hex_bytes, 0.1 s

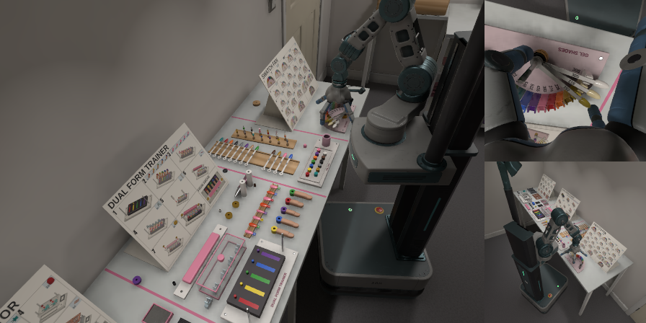R 340 897 1228, 0 100 0, -86 0 -51, 132, tips 0 -75 157, 122 0 140, 0 76 158, -121 0 141. Base. Camera 1721, -7 68 73, 99 10 0

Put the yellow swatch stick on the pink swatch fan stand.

8008008008008008002748007E08008008008008008227FF800800800800800800
